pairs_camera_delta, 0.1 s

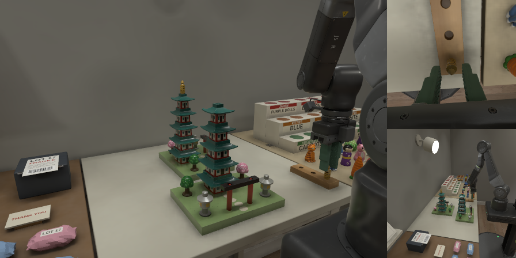R 362 95 668, 1 97 26, 89 -13 43, 28. Base. Camera 333, -2 -96 -26

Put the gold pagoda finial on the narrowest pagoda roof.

position x=+1 y=+17 z=+5 rotation rx=+0.1 ry=+0.0 rz=+0.0 | base forward=+0 left=+0 turn_left=+0.0
